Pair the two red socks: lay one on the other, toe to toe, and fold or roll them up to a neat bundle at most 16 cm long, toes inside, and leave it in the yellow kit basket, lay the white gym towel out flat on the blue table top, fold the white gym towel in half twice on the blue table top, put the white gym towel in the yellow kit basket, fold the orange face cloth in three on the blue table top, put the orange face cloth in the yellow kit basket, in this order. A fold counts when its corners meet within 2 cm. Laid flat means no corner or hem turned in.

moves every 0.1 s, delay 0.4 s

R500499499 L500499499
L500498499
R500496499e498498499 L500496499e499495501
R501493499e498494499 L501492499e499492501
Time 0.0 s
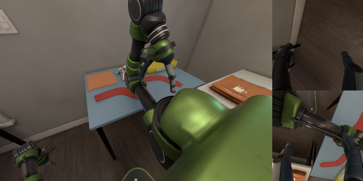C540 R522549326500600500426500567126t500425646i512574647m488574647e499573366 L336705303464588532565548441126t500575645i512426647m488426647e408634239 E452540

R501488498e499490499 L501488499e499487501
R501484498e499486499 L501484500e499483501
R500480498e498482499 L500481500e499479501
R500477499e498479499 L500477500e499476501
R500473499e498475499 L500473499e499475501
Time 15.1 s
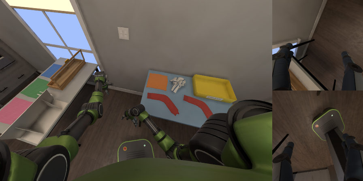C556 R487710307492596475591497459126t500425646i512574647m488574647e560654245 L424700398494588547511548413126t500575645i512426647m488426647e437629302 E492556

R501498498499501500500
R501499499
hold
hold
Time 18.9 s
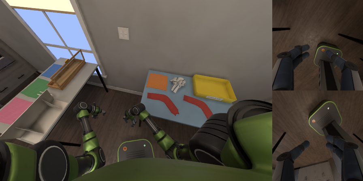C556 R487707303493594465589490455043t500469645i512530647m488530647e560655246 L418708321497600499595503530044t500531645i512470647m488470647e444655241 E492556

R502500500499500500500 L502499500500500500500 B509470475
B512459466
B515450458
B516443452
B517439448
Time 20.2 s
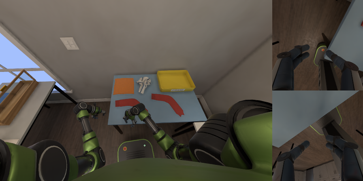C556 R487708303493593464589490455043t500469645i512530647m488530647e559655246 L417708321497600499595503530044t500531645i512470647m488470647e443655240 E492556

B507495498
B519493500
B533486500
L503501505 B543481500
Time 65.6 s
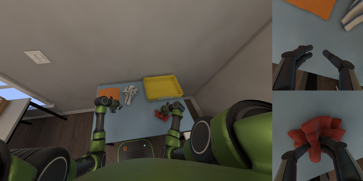C556 R569719328502600500593498465010t500480645i512508646m488506647e551654243 L458696331500600500592500539026t500522645i512479646m488479647e445655239 E492556

R520439525503510501500
R531453540501518501500
R541468552499524501500
R547480560498528501500
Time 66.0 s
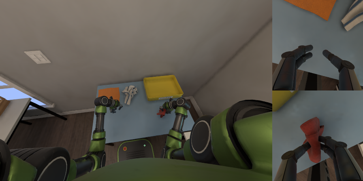C556 R570694329501600506593501464010t500480645i512508646m488506647e550654243 L458696331500600500592500539026t500522645i512479646m488479647e445655239 E492556

R549486564498528501500
R550489564498528501500
R550490564499528501500
R549490564499529501500
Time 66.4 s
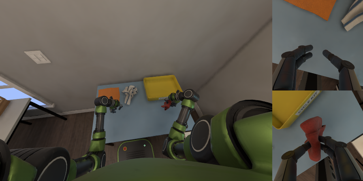C556 R581678343501600506583502445009t500480645i512508646m488506647e559654261 L458696331500600500592500539026t500522645i512479646m488479647e445655239 E492556

R547490566499528501500
R541492569500527501500
R533494573502524501500
R518498576505519501500
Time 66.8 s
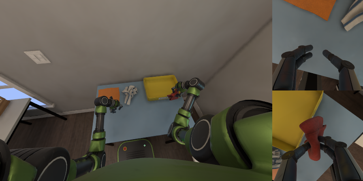C556 R596675362501600503564501423009t500480645i512507646m488506647e568651276 L458696331500600500592500539026t500522645i512479646m488479647e445655238 E492556

R505501579508513501500
R494503579510510500500
R489506578510508500500
R488514570511507498500
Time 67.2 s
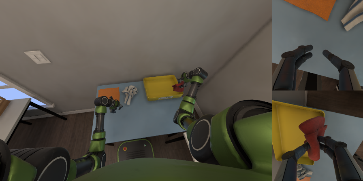C556 R611673386499600501536501407009t500480645i512507646m488506647e578641296 L458696330500600500592500539026t500522645i512479646m488479647e445655238 E492556

R489523558512506495500
R491536538512505489500
R493546518511503484500
R496551500508502484500
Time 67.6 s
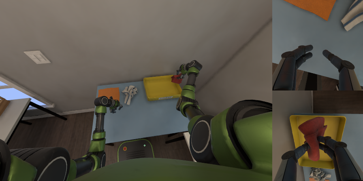C556 R612674413498600510523510403009t500480645i512507646m488506647e581628312 L458696330500600500592500539026t500522645i512479646m488479647e445655238 E492556

R498550487505501488500
R501545477500501494500
R503540470496500500500
R505534466494500505500
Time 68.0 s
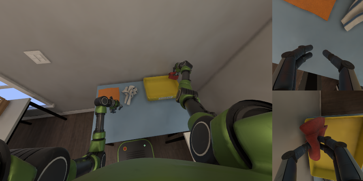C556 R609684430508597521518520404009t500480645i512507646m488506646e579621320 L458696330500600500592500539026t500522645i512479646m488479647e445655237 E492556

R506529465494500508500
R505526464494500509500
R506524464494499509500
R505524464493499509500
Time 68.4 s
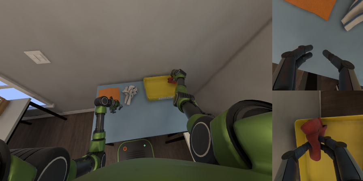C556 R610702423517596522519518404009t500480645i512507646m488506646e577627315 L458696330500600500592500539026t500522645i512479646m488479647e445655238 E492556

R505523466493500508500
R503523472494500503500
R502521479495500497500
R500514488
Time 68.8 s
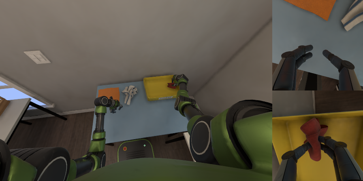C556 R612711411506599515518513403009t500480645i512507646m488506646e580631310 L458696330500600500592500539026t500522645i512479646m488479647e445655238 E492556

R499506495499500497500
hold
hold
hold
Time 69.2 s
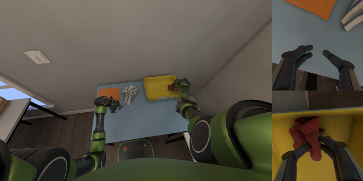C556 R613719403503600508518508402009t500480645i512507646m488506647e581632308 L458696330500600500592500539026t500522645i512479646m488479647e445655238 E492556

R499500497
R499499496t500509497i500496498m500494497
R499498496t500498500i500510501m500510500
R500498496t500487501i500523501m500522500
R500497496t500484501i500524500m500526499
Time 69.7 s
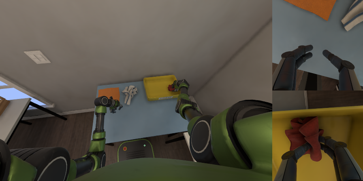C556 R613720402505600508518507402009t500481645i512507646m488506647e580632307 L458696330500600500592500539026t500522645i512479646m488479647e445655238 E492556

R500497496t500484500i500521499m500522499
R500496497t500488500i500510499m500511499
R500496497t500492500i500503500m500504500
R500496497t500495500
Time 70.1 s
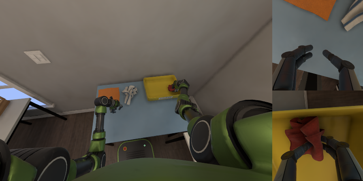C556 R613720401505600508518507402021t500478645i512516647m488515647e580633306 L458696330500600500592500539026t500522645i512479646m488479647e445655238 E492556

Rt500498500
R499498497
R499498498t500501500
Rt500504500
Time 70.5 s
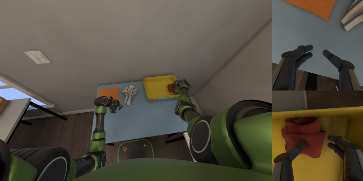C556 R613719400505600507518506402056t500462645i512535646m488534646e579635305 L458696330500600500592500539026t500522645i512479646m488479647e445655238 E492556

Rt500505500
hold
hold
hold
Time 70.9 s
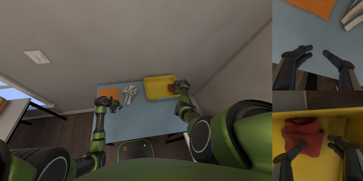C556 R614719399505600507518506402057t500460645i512534647m488535647e579635304 L458696330500600500592500539026t500522645i512479646m488479647e445655238 E492556

hold
hold
hold
R499498498
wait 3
R499485499
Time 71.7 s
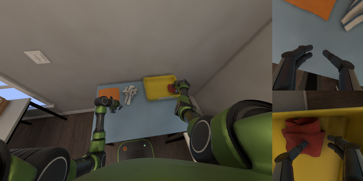C556 R614718400505600507518506402053t500464645i512534647m488535647e579635304 L458696330500600500592500539026t500522645i512479646m488479647e445655238 E492556

R499470499
R499454499
R498446498
R492443493500498500500
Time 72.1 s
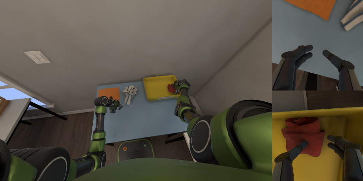C556 R613718399505600507518506402053t500464645i512534647m488535647e579636304 L458696330500600500592500539026t500522645i512479646m488479647e445655238 E492556

R483448485499494500500
R468462471498484500500
R454476458497474500500
R444489449497468500500
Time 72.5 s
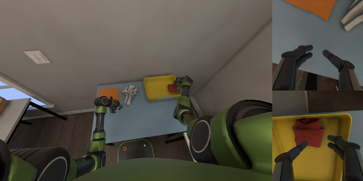C556 R613701399505600508518507402053t500465645i512534647m488535647e577639299 L458696330500600500592500539026t500522645i512479646m488479647e445655238 E492556

R439494446498466500500
R438498445498466500500
R438498445497466500500
R438499446497466500500
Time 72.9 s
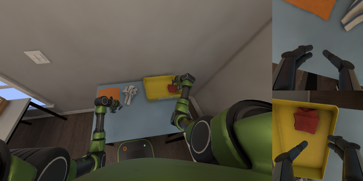C556 R599690387504600507542505409053t500465645i512534647m488535647e570646288 L458696330500600500592500539026t500522645i512479646m488479647e445655238 E492556

R438499446497466500500
R438499445497466501500
R438499445496467501500
R438499445496467501500
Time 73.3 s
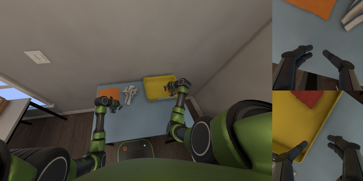C556 R578689369503600506574502432053t500465645i512534647m488535647e562652274 L458696331500600500592500539026t500522645i512479646m488479647e445655238 E492556

R438499446497467500500
R439499446497467501500
R442500448497468501500
R451500456497473501500
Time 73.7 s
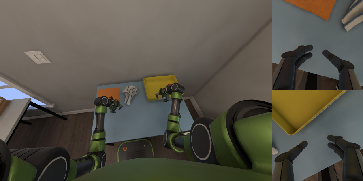C556 R560689353501600504592500461053t500465645i512534647m488535647e558654264 L458696331500600500592500539026t500522645i512479646m488479647e445655238 E492556

R462500466498479501500
R477500479499487501500
hold
hold
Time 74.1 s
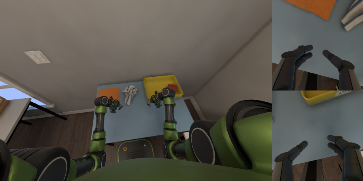C556 R540689335501600501600499498053t500465645i512534647m488535647e555655252 L458696331500600500592500539026t500522645i512479646m488479647e445655239 E492556

R499500499
hold
hold
hold
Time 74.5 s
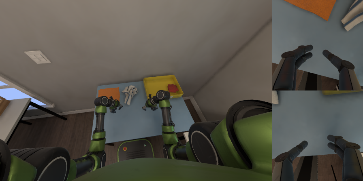C556 R532689329501600500599499513053t500465645i512534647m488535647e555655248 L458696331500600500592500539026t500522645i512479646m488479647e445655239 E492556

hold
R500500499
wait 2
R500502499 L500501499
R500508499e500508501 L500508499e500508500
R500517499e500517501 L500517499e500517500
R501526499e500525501 L500526499e500525500
R501531500e500527500 L500531499e500527499
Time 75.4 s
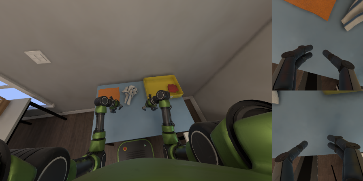C556 R532689329500600500599500513053t500465645i512534647m488535647e555655248 L458696331500600500592500539026t500522645i512479646m488479647e445655239 E492556

R500530500e500527500 L500530499e500527499
R500528499e500526500 L500528499e500526499
R500525498e500526501 L500524499e500526500
R500521498e500526502 L500520499e500526501
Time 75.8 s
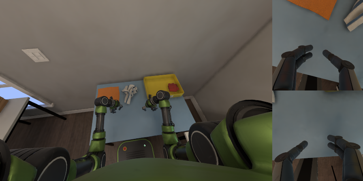C556 R532690329500600500599500513053t500465645i512534647m488535647e555655247 L458698331500600500592500539026t500522645i512479646m488479647e445655238 E492556

R500513499e500521503 L500513499e500521501
hold
hold
hold
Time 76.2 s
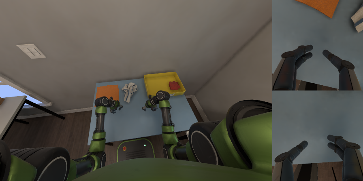C556 R532691329500600500599500513053t500465645i512534647m488535647e555654247 L458698331500600500592500539026t500522645i512479646m488479647e445654238 E492556

L502495514501497501500
L503489530502495503500
L505481551503491505500
L506476566504488507500
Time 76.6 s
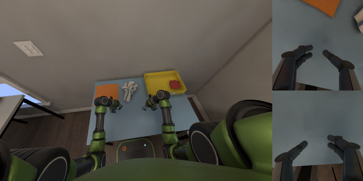C556 R532689329500600500599500513053t500465645i512534647m488535647e555655248 L458696331500600500592500539026t500522645i512479646m488479647e445655238 E492556

L507474576505486508500
L508476580505485508500
L508484582506485508500
L508494583506485509500
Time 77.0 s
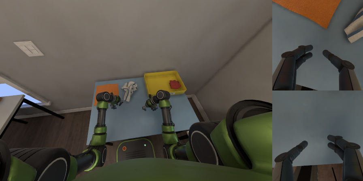C556 R532689329500600500599500513053t500465645i512534647m488535647e555655248 L459691345495600503588503547026t500522645i512479646m488479647e446654252 E492556

L507505582506485509500
R500500499 L507512579506485508500
L506514566505488507500
L505512551505491505500
